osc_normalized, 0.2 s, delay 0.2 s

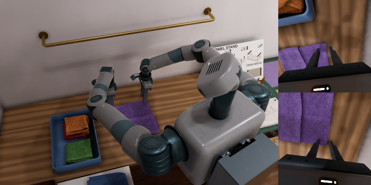R 679 -102 839, -5 9 -99, 96 -28 -7, 42. L 742 104 839, -7 2 -100, 96 -29 -7, 42. Base. Camera -268 512 2099, 58 -36 -73, -52 -85 0

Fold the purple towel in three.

[0.005, -0.001, -0.030, -0.026, 0.013, -0.001, 0.34, -0.009, 0.005, -0.031, 0.000, 0.000, 0.000, 0.34, 0.000, 0.000, 0.000]
